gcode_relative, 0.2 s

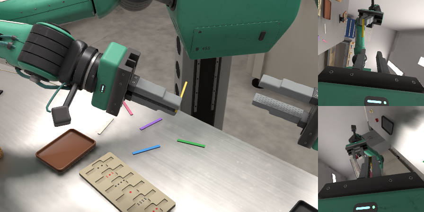R 504 -250 224, 37 87 -33, -30 -22 -93, 6. L 531 -112 249, -58 -81 14, 16 5 99, 28. Camera 936 -347 556, -79 14 -60, 18 98 0

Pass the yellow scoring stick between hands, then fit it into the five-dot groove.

T1 G91 G1 X-10.8 Y-22.2 Z-18.4 A-6.7 B5.1 C-1.1 S0.1
T2 G91 G1 X9.5 Y14.3 Z1.2
